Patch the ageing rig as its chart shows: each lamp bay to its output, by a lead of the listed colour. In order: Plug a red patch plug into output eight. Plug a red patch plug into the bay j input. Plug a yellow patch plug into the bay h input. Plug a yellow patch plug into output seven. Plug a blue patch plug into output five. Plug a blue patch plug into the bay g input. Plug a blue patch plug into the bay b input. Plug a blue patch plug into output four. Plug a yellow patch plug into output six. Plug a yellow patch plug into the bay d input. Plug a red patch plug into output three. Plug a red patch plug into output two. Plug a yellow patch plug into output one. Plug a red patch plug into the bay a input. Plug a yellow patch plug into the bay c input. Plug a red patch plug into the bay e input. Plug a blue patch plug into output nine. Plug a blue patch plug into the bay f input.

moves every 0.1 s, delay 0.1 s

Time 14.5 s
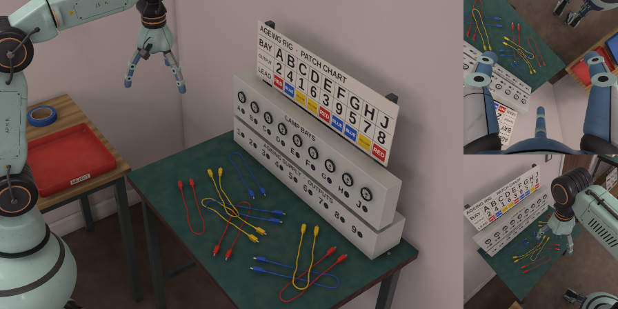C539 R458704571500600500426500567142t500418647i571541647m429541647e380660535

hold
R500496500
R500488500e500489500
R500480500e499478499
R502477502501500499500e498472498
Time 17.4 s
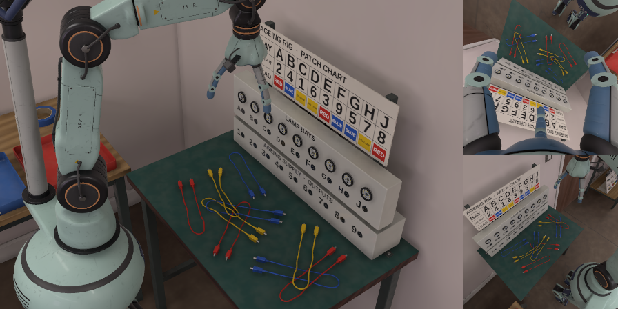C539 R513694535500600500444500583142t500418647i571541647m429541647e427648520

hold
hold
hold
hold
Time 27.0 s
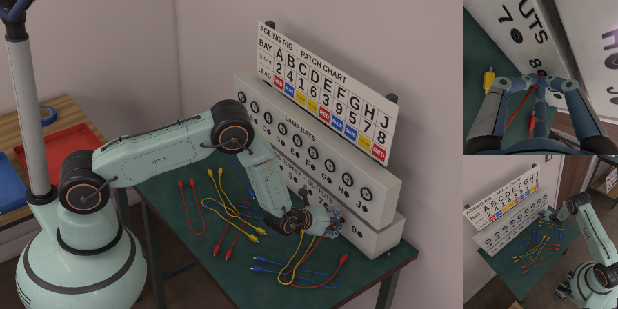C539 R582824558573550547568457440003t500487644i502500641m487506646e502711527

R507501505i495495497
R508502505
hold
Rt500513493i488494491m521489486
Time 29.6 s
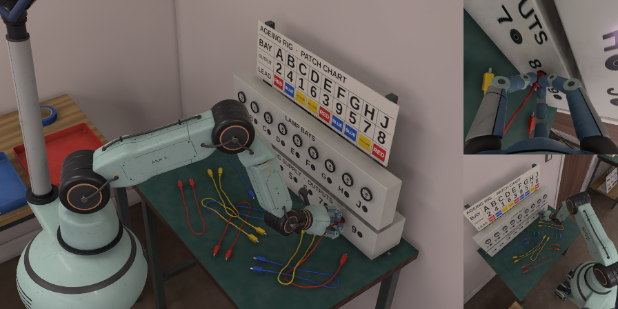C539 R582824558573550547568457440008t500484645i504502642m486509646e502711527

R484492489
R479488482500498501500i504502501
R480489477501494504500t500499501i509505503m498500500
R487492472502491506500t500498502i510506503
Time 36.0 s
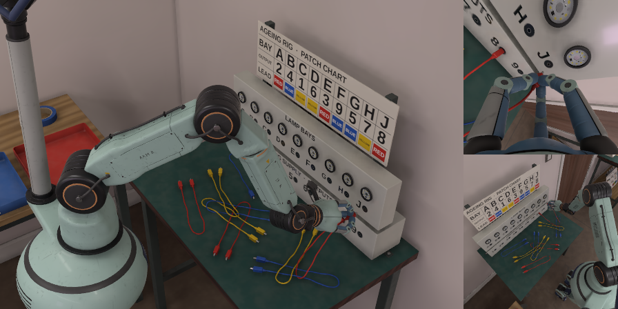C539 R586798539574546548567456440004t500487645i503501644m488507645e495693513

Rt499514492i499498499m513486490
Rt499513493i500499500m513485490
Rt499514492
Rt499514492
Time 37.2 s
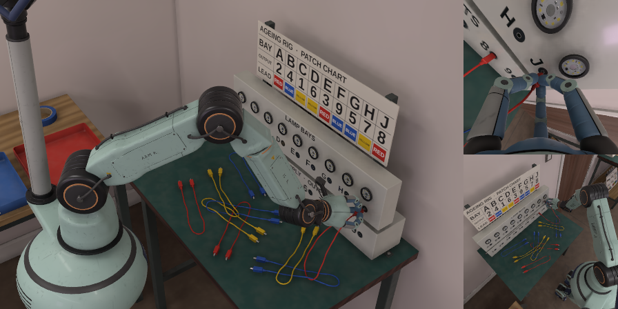C539 R591797542574547548567456440004t500487645i504501644m488507646e496695515

R505500504t499516490i497498498m515483487
R505501504t499518489i496497497m517482485
R506501504t499518489i494496496m519481483
R506501504t499517490i495496497m518481485
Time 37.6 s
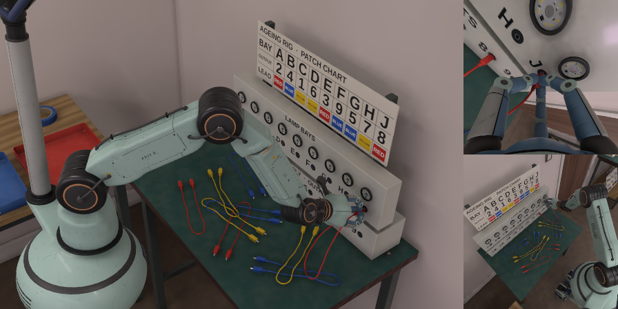C539 R592797542574547548567456440004t500488645i503501644m488507645e497695516

R506501504t499517490
R506502505t498517490i496497498
R507502505t498518490
R507502505t498518490
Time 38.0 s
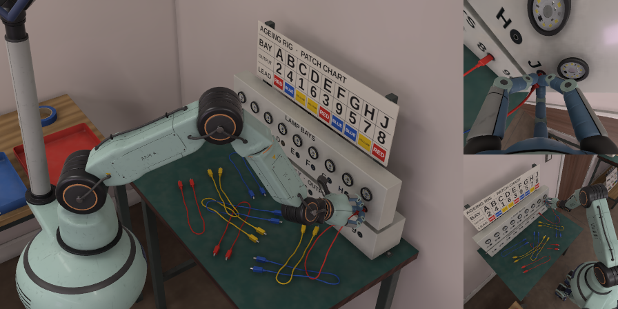C539 R592797543574547548567456440003t500487645i503500644m488507645e497696516

Rt498518490
R500501501t500515492i483492487m520488487
R497501499
R499501500
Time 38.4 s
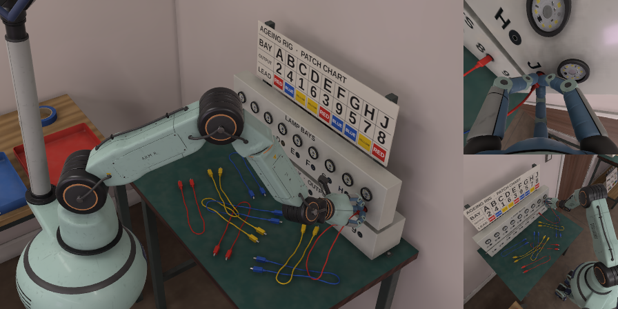C539 R593797543574547548567456440003t500487645i503500644m488507645e497696516

R501500501t500510495i490495492m514490491
Rt500511494i488494491m516489489
Rt500510495i491495493m514490491
hold
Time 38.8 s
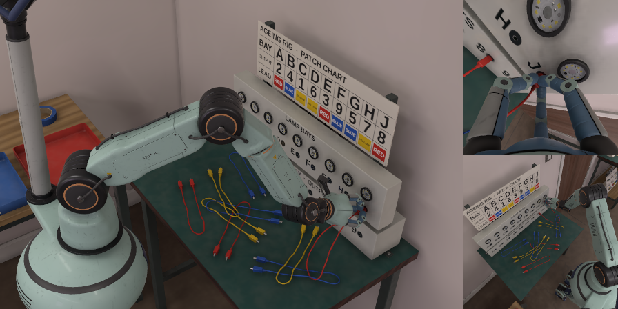C539 R593797543574547548567456440003t500487645i502500643m489508645e497696516

Rt500512494i489494492m516488490
Rt500510495i491495493m513490492
Rt500503499i497498498m504497498
Rt500499500i501501500m499501500
Rt500497500i503502500m497502500
Rt500497500i504502501
Ri503502501m498501500
R500501500t500500499i502501500
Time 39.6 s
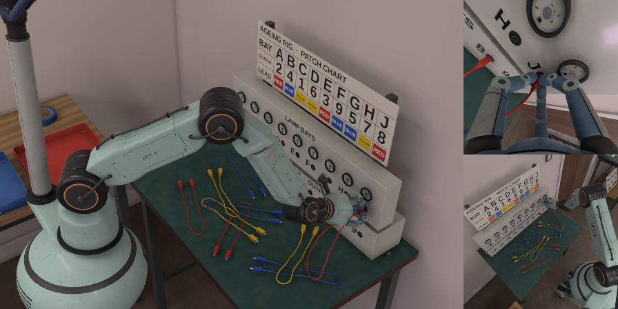C539 R593797543574547548567456440010t500484645i505502644m486510646e497696516

Rt500499500i508505501m499499500
Rt500499501i509506502
R499500499t500498502i508505503m499500501
R498499498t500499501i507505503
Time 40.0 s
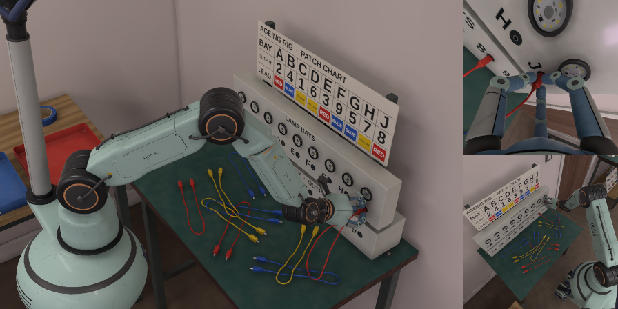C539 R593798543574547548567456440016t500483646i511506644m485509646e497696516

Ri506504502
Ri505503502
Ri505503502
hold
R499499499t500498500i506504502m499500500
R491495494i507504502
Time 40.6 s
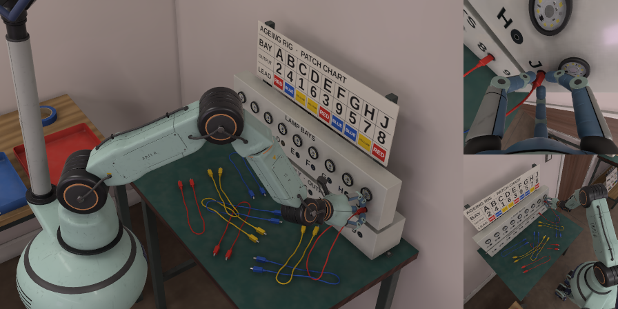C539 R592797543574547548567456440020t500482646i515508646m484510647e497695516

R481490488i506504501
R473483485498497501500t500499500i500501500
R469481486496494503500i497499499
R466494493495491505500i497498499
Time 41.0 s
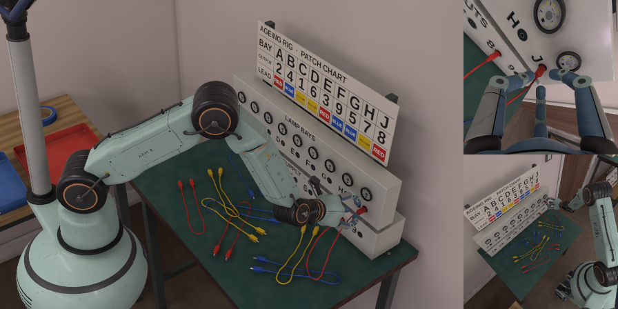C539 R585793538573548549568455442027t500480646i521512648m483510647e493689513

R465511503494488508500
R470525510494486509500
R476534514495486509500
R483539516495485508500
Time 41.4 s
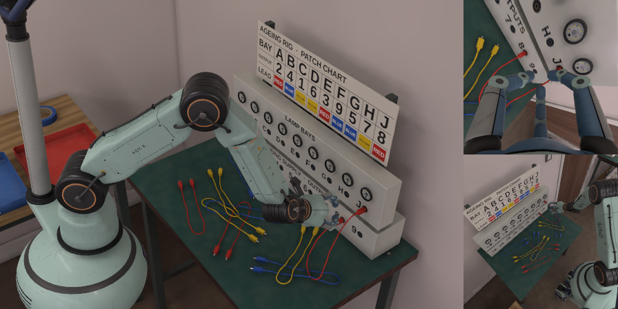C539 R570796539560559555580459457025t500480646i518511647m483510647e489684511

R488542518495485506500
R494543519495485504500
R497543519494485504500
R502540519495488502500
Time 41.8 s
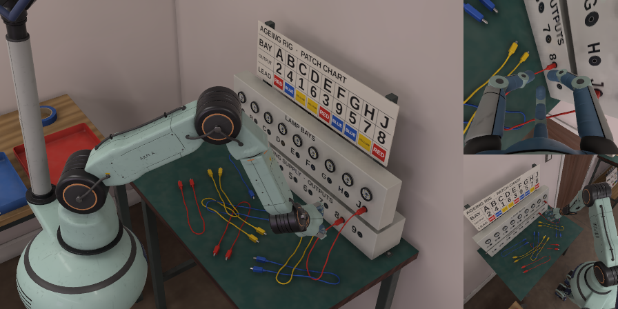C539 R564814547541567562591464479025t500480646i518511647m483510647e497695513

R506534519496491501500
R504521512498494500500
hold
hold
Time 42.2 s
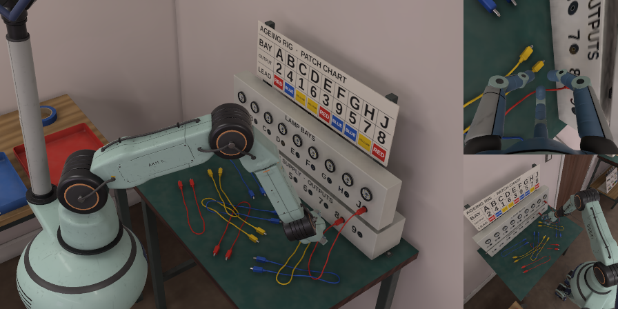C539 R565829554530572563594466495025t500480646i518511647m483510647e502708517

hold
hold
R503510508500501500500
R505519515500502500500
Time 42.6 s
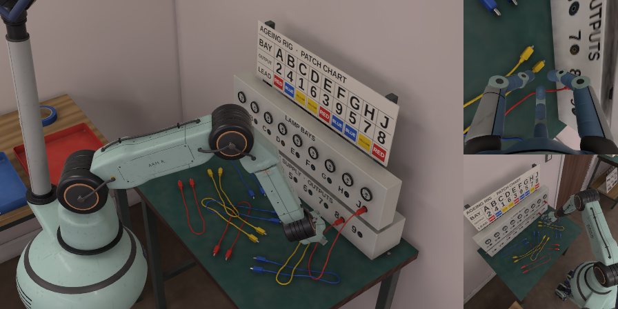C539 R565829554530572563594465495025t500480646i518511647m483510647e502708517

R506519517
R507513515
R505510510m499501500
R502508505
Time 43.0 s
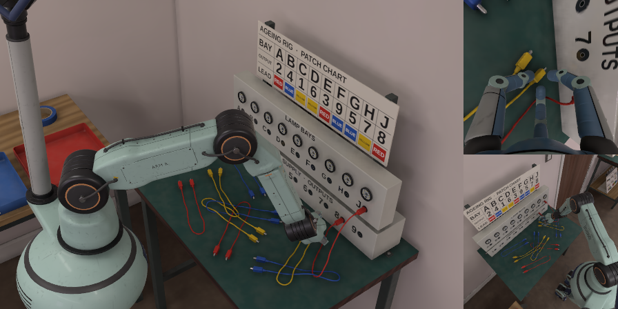C539 R567836560531572562594465494025t500480646i518511647m483510647e504715521

R501507502
R502507502t500502501i496497500m503497500
R502507502
Ri495497500m503496500
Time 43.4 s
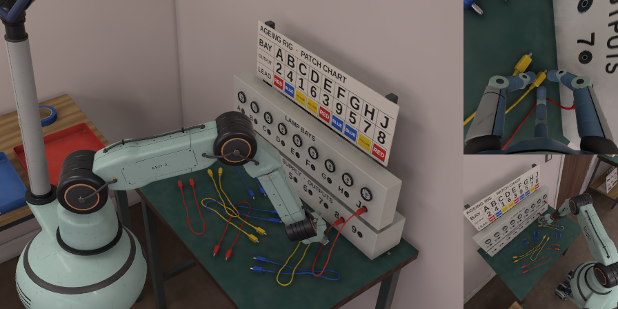C539 R567837561531572563594465494022t500483645i518510647m484511646e505716522

Rt500501502i495498500m503496500
Rt500496502i495498500m499499500
Ri495497500
Ri495497500
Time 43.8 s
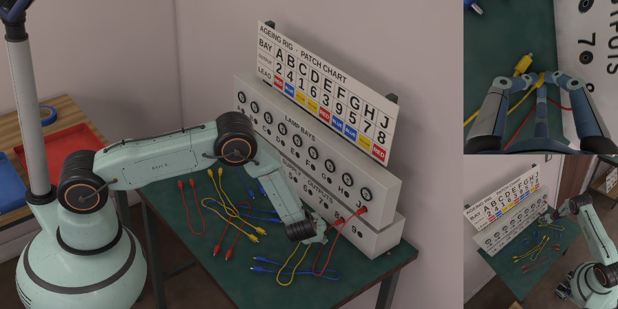C539 R567837562531572563594465494013t500486645i512507647m487510647e505717522

Ri495497499
Rt500498501i497498498m501497499
Rt500502500i493496495m506495497
Ri492496495m506495497
hold
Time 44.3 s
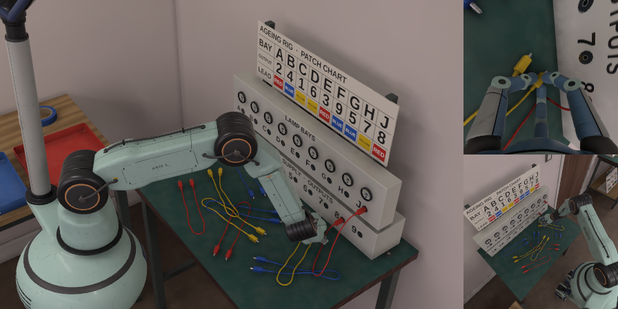C539 R568837562531572563594465494010t500486644i510505647m488509646e505717522

hold
R501502501t500502499i491495495m506495497
R501499500t500503499i490495494m507494496
R497496498t500504498i489494494m508494495
R493493495t500505498m509494495
R490490493t500504498i494497497m507495496
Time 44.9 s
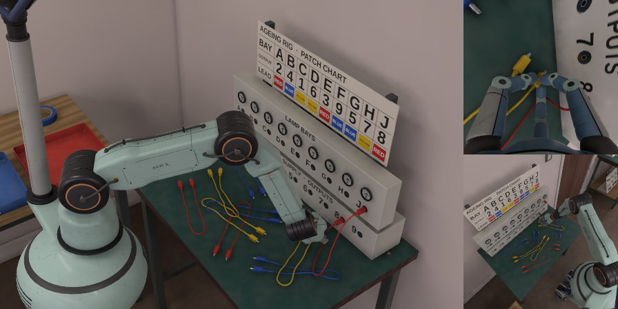C539 R567836561531572562594465494007t500485645i505503644m488507645e504715522

R489489493t500503499i498499499m505496497
R493492496
hold
hold
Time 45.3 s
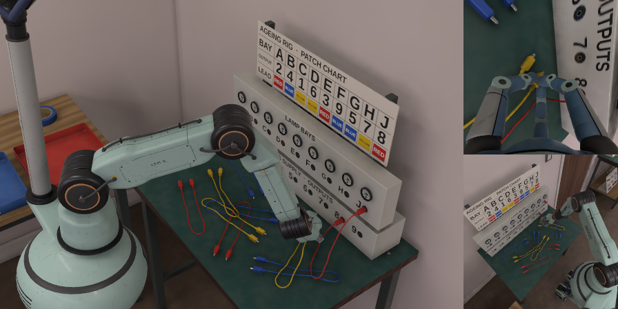C539 R563832559531572562593465494005t500485645i503501643m489507645e503710520

hold
R493490494501502501500t500507497i494497496m509494495
R485479488503505501500t500509496i492496495m511492494
R485473486505510500500t500510496i491495494m513492493
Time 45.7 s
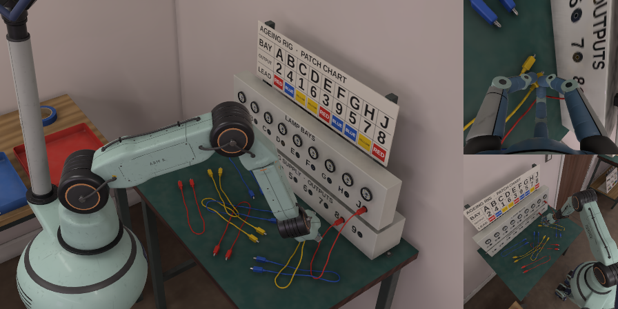C539 R562829557532571563594466491004t500485645i502501643m489507645e502708520

R489471486507514500500
R495469487508515498500m512491492
R501466488507515496500t500509495
R506466490506514494500
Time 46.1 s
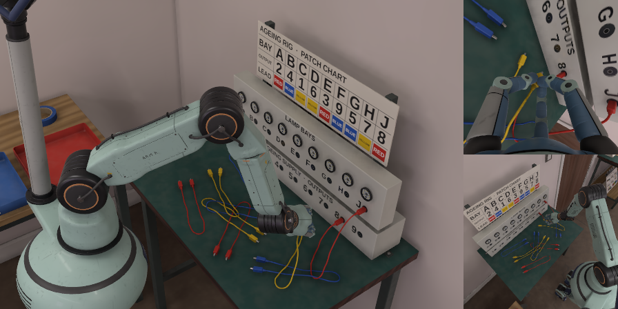C539 R558815551547564561588466468003t500486645i502501643m490508645e497696516

R510467493506514492500t500508496i493496496m511491493
R516470497506514491500t500510495i491495494m513490491
R523473503505513490500t500511494i489494493m515489490
R528483511504510491500t500513493i488494491m517488488
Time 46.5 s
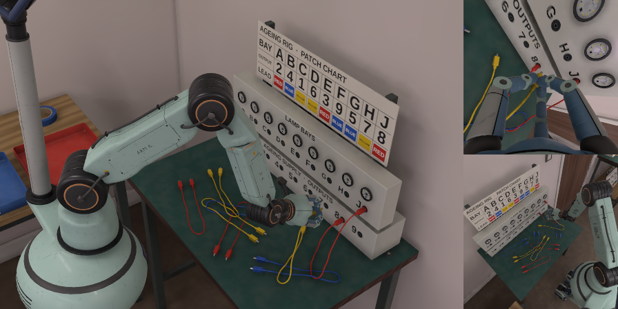C539 R565801549566552554575459447003t500486645i501500643m490507645e492687517

R530492517503506493500
R526498517501503496500
R519500513
R510499507
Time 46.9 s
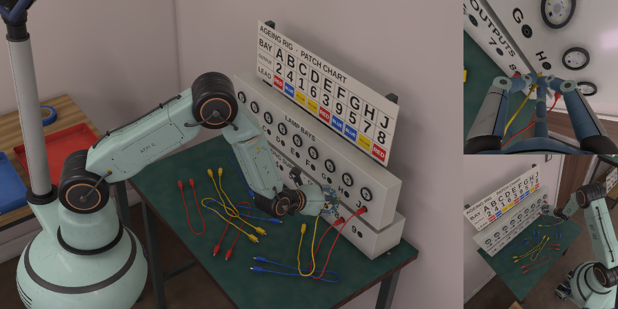C539 R577797555574544550567455441002t500486645i501500643m490507645e493690523

Rt500510495i491496494m514489491
Rt500508496i494497496m511491493
R500501500
hold
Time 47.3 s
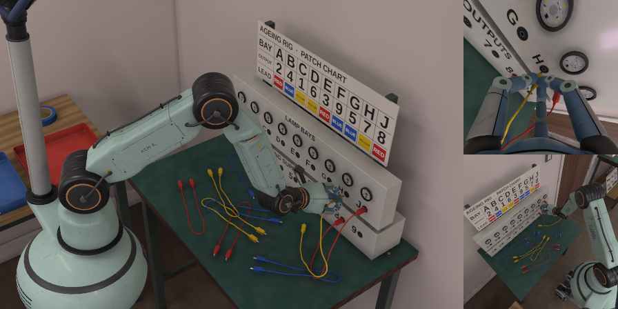C539 R578797556574544550567455440003t500486645i501500643m490507645e493691524

hold
hold
R502499502501500499500
R505499503
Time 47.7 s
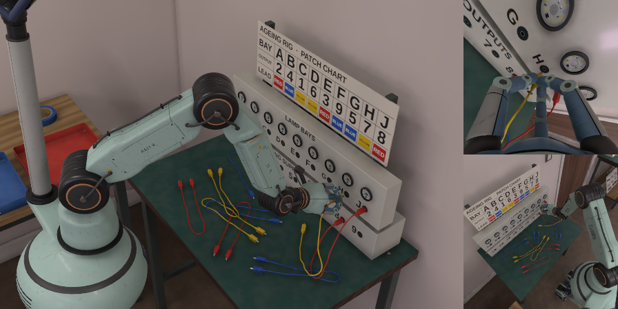C539 R579797556575544550567455440003t500486645i501500643m490507645e493691524

R505500503
R503500502
R503500502
R504500502
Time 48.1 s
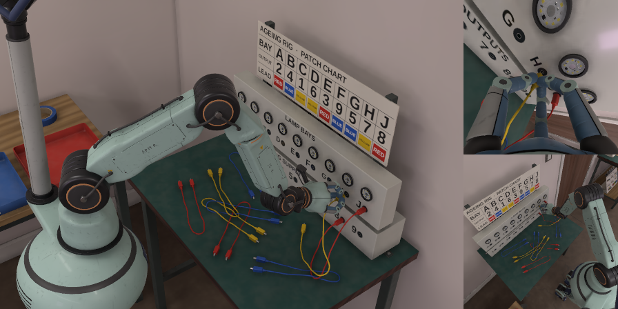C539 R580797557575543550566455440003t500486645i501500643m490507645e494692524

R504500503i495498497m511490492
R504500503t500510495i493497495m513488490
R504501503t500511494i491496494m515488489
R504501503t500513493i490495493m516487488
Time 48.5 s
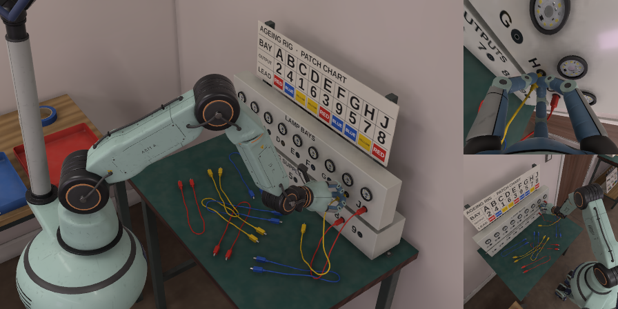C539 R581797558575543550566455440002t500486645i501500642m490507645e494692524

hold
hold
R502501501
R501501501
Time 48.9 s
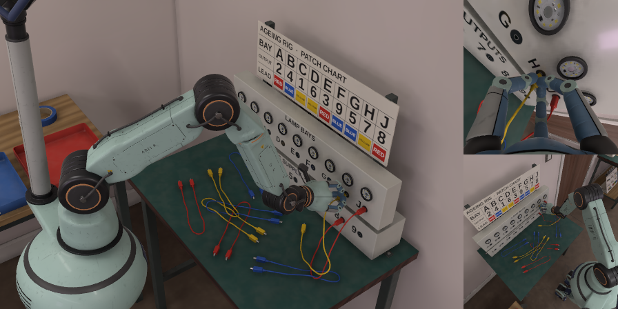C539 R582797558575543550566455440002t500486645i501500642m490507645e494692525

hold
hold
Rt500507497i495497497m508493495
Rt500501500i500499500m501500500
Rt500498500i502501500m498501500
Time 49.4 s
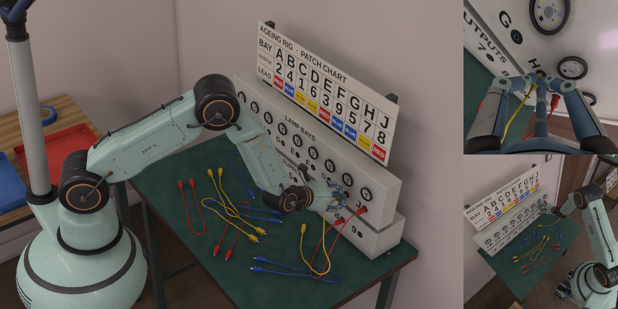C539 R581797558575543550566455440003t500485645i501500642m490507645e494692525

Rt500497500i503502500m498501500
hold
Rm499500500
Rt500501500
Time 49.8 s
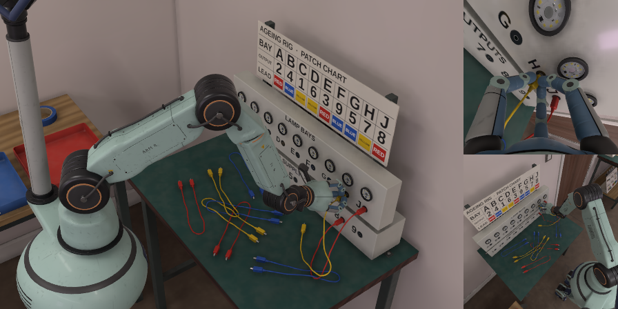C539 R582797558575543550566455440008t500482645i503502642m487509645e494692525

Rt500502499
R499500499t500501500i506503501m499500500
R498500498i508505502
R498500498i507504502
hold
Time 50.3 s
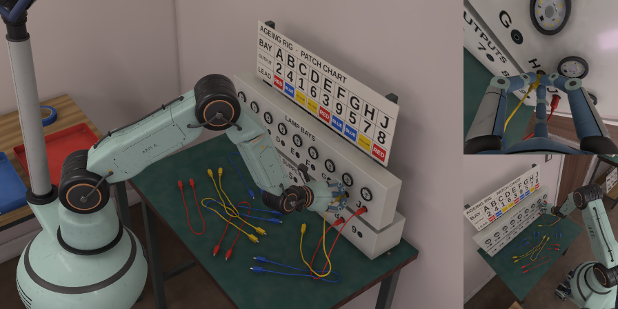C539 R581797558575543550566455440012t500483645i508504643m487509645e494692524

hold
hold
R500504500
R501509500t500503501i500500502m502498501
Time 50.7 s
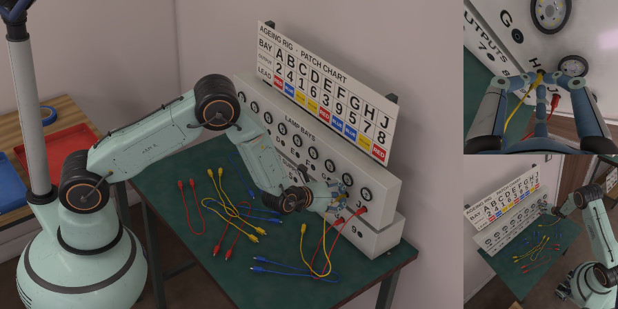C539 R581797558575543550566455440015t500483645i511506644m486509645e494692524

R501507500500501501500
Rt500498501i499500502m502498501
Ri497499501m499500500
Ri496498500
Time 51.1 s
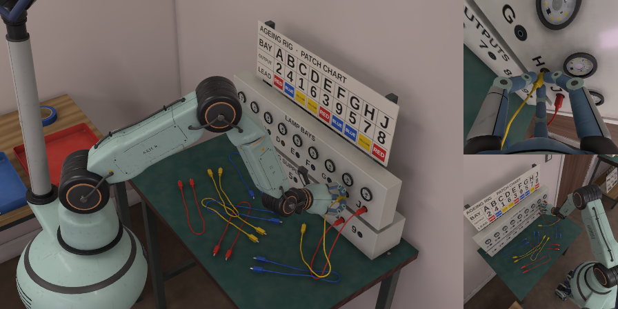C539 R581799558575544550566455440014t500483647i511507647m487508647e495694525

Ri495497500
Rt500504498i496497497m504497498
Rt500507497i493496495m508495496
Rt500506498
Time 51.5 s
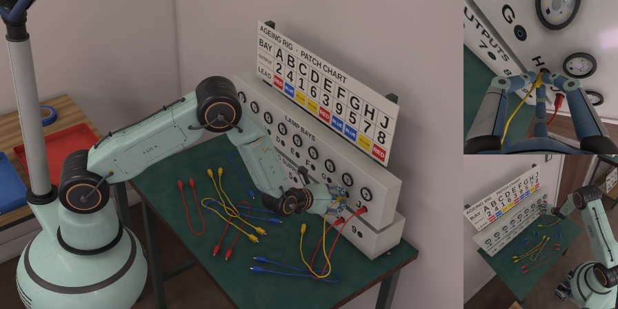C539 R581799558575544550566455440011t500484646i508505646m488507646e495694525

Rt500505498i493496496m507496496
Rt500506498i492496496m508495496
Rt500506497i491495495m509494495
Rt500507497i490494494m510493495
Rt500508496i489494493m511493494
Rt500509496i488493493m512492493
Ri487493492m513492492
R500499500t500510495i486492491m514491491
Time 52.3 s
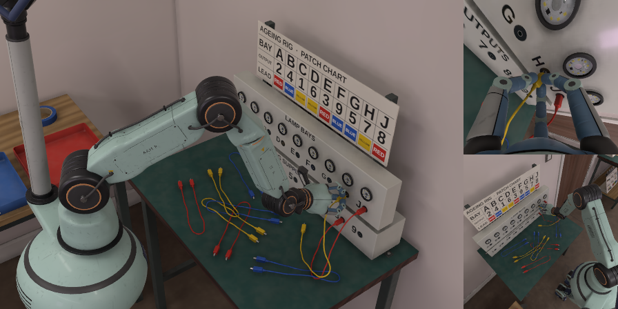C539 R581799558575544550566455439008t500485646i508505646m489507646e495694525

R500497500t500511495
R502497501t500512494i485491490m515490490
R503499502m516489489
R504500503t500513493m517488488
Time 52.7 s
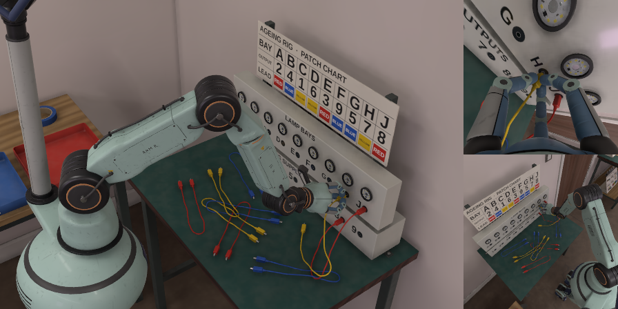C539 R582798558575544550566456440006t500486646i505503644m490507645e494693525

R505501504t500514492i486492490m518488487
R505501504t500515492i485492490m519488487
R506501504t500516491i485491489m520487486
R506501504i484491489m521486485
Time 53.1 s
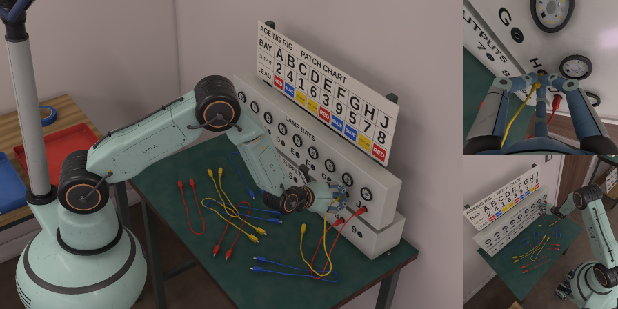C539 R582798558575544550566456439005t500486645i505503644m490507645e495693525

R506502505t500517490i484491488m522485484
R507502505t500518490i483490488m523485483
R507502505m523484482
R507502505t500519489i482490487m524483481
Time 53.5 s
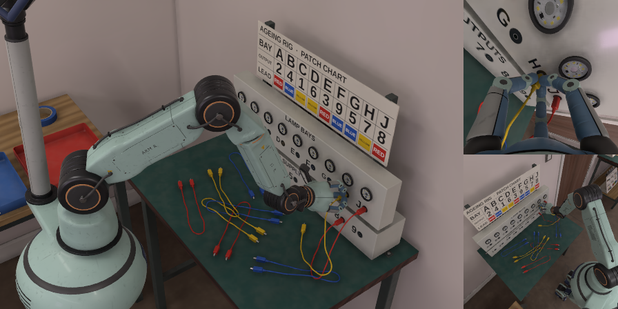C539 R583798558575544550566456439004t500486645i504503643m490507645e495693525

Rt500520488i481489486m525483480
R501503501
R497502498
R498502499m524481479
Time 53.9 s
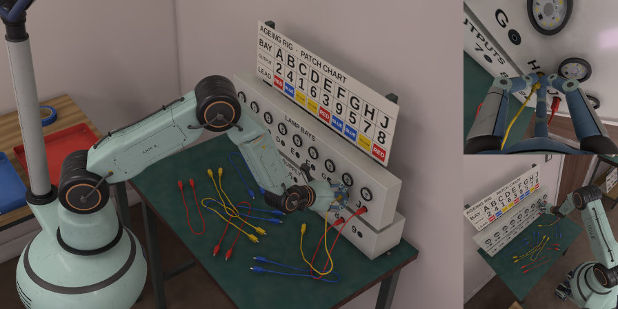C539 R583798559575544550566455439004t500487645i504503644m491507645e495694525

R501502500
R501502501
hold
hold
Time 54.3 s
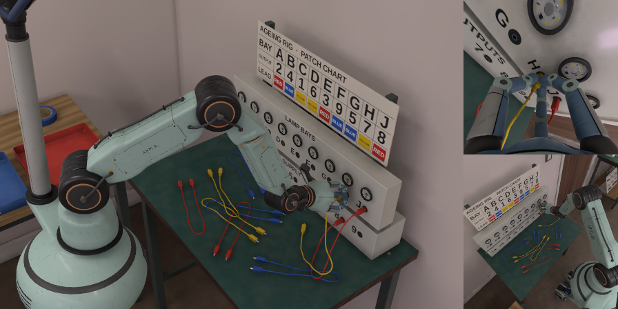C539 R583798559575543550566455439004t500487645i504503644m490507645e495694525

Rt500511495i490494493m513489491
Rt500501500i499500500m501500500
Rt500498500i502501500m498501500
Rt500497500i503502500m497501500
hold
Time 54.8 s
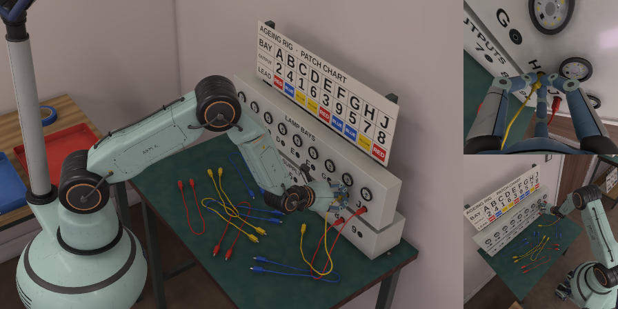C539 R583798559575544550566455439008t500485645i506504644m489509645e495694525

R501500500
Rt500500499
Rt500502499
R499500500
R498500499t500502500
R498500498t500502500
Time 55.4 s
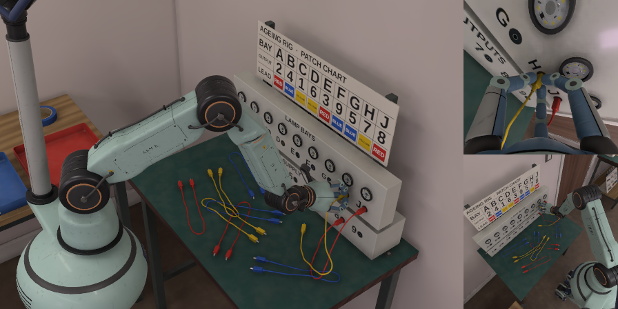C539 R583798559575544550566456440011t500484645i508505644m487509645e495694525

hold
hold
R500500500
hold
R495497496t500500499i501501500m499501499
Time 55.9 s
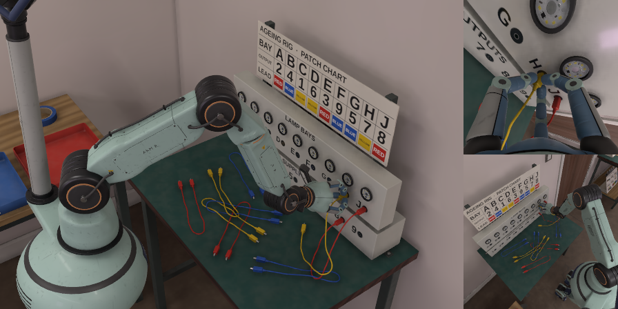C539 R582798558575544550566455440011t500485645i508505644m487509646e495693525

R485492489
R477486484499497500500m499501500
R473481484497492502500t500498501i506503501m498501501
R473486485496489504500t500496502i508504502m497500502
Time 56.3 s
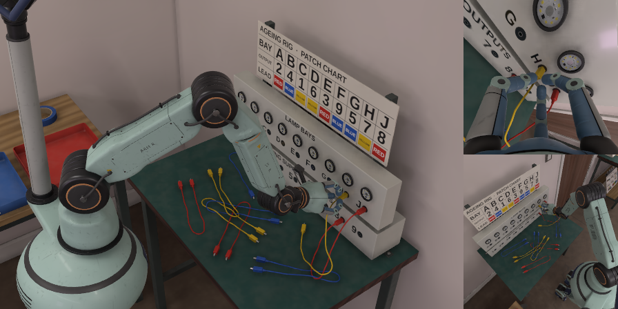C539 R577795554574544550567455441012t500485644i508506644m486510645e492688522

R473498487495487507500m497500501
R476512492494485508500t500497501i505502501
R480523496493485508500
R484529499493485508500
